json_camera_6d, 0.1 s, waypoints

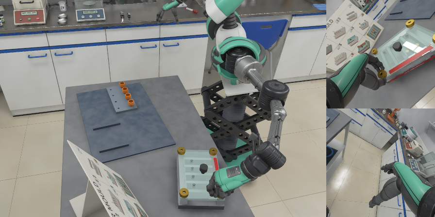R 31 -523 1715, -3 79 61, -100 -4 0, 96, tips 15 -12 123, 21 106 124, 4 106 125, -13 107 122, -28 104 102. L 189 272 919, -4 79 61, 100 3 2, 24, tips 14 -27 124, 24 -66 125, 6 -66 126, -9 -40 59, -20 -36 58. Base. Camera 844, 3 -79 -61
{"right": {"position": [0.031, -0.523, 1.715], "rotation": [-0.024, 0.613, -0.789, -0.999, -0.036, 0.003], "gripper": 0.096, "thumb": [0.015, -0.012, 0.123], "index": [0.021, 0.106, 0.124], "middle": [0.004, 0.106, 0.125], "ring": [-0.013, 0.107, 0.122], "little": [-0.028, 0.104, 0.102]}, "left": {"position": [0.189, 0.272, 0.919], "rotation": [0.004, -0.614, 0.789, 0.999, 0.031, 0.020], "gripper": 0.024, "thumb": [0.014, -0.027, 0.124], "index": [0.024, -0.066, 0.125], "middle": [0.006, -0.066, 0.126], "ring": [-0.009, -0.040, 0.059], "little": [-0.020, -0.036, 0.058]}, "base": [0.000, 0.000, 0.000]}

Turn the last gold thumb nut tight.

{"right": {"position": [0.030, -0.524, 1.716], "rotation": [-0.024, 0.613, -0.790, -0.999, -0.036, 0.003], "gripper": 0.096, "thumb": [0.015, -0.012, 0.123], "index": [0.021, 0.106, 0.124], "middle": [0.004, 0.106, 0.125], "ring": [-0.013, 0.107, 0.122], "little": [-0.028, 0.104, 0.102]}, "left": {"position": [0.191, 0.271, 0.920], "rotation": [0.000, -0.616, 0.788, 1.000, 0.022, 0.017], "gripper": 0.028, "thumb": [0.015, -0.026, 0.124], "index": [0.024, -0.069, 0.125], "middle": [0.006, -0.069, 0.126], "ring": [-0.010, -0.040, 0.059], "little": [-0.018, -0.036, 0.059]}, "base": [0.000, 0.000, 0.000]}
